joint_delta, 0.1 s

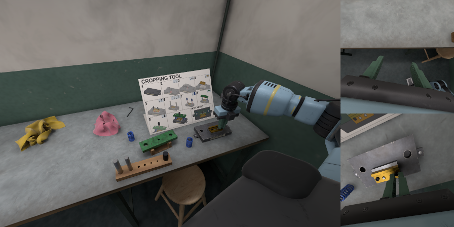R joints 76 77 -58 92 -98 84 32, 449 -532 65, 0 0 -100, -32 -95 0, 9. L joints 60 74 -35 127 -109 73 20, 461 329 146, 42 -20 -89, -44 -90 0, 68. Torso joints 426. Base. Head -32 39. Camera 176 -46 546, 66 -41 -63, -53 -85 0

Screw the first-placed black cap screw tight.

R491496512503496504739491 B500500500
